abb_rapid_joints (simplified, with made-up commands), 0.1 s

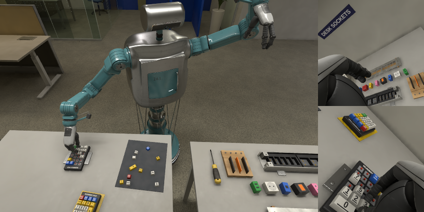R joints -21 35 46 114 43 -75 5, 314 -567 43, 0 0 -100, 91 -41 0, 2, tips 17 34 124, 17 58 125, 7 45 62. L joints 134 55 -66 94 93 -115 40, 397 320 530, 0 0 -100, -100 0 0, 96, tips 15 12 123, 21 -106 124, 4 -106 125. Torso joints 353. Base. Camera 939 -332 819, -69 26 -68, 35 94 0
T_ROB_R: MoveAbsJ [-20.9,35.4,46.4,114.4,43.3,-74.8,5.2], v10, fine, tool0;
T_ROB_R: g_MoveTo 2.2;
T_ROB_R: Set_thumb [16.6,34.4,123.9];
T_ROB_R: Set_index [17.2,58.4,125.1];
T_ROB_R: Set_middle [6.6,44.9,62.5];
T_ROB_L: MoveAbsJ [134.2,55.5,-66.3,94.4,93.4,-115.2,40.0], v10, fine, tool0;
T_ROB_L: g_MoveTo 96.0;
T_ROB_L: Set_thumb [15.1,12.0,123.1];
T_ROB_L: Set_index [21.2,-105.7,124.2];
T_ROB_L: Set_middle [4.1,-106.2,125.3];
Set_torso [353.1];
Set_base [0.0,0.0,0.0];

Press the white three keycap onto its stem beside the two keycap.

T_ROB_R: MoveAbsJ [-20.9,34.9,45.9,113.8,42.9,-73.8,4.8], v40, fine, tool0;
T_ROB_R: g_MoveTo 0.0;
T_ROB_R: Set_thumb [18.4,50.7,118.4];
T_ROB_R: Set_index [18.6,42.4,118.8];
T_ROB_R: Set_middle [6.6,44.9,62.4];
Set_base [0.0,0.1,0.0];
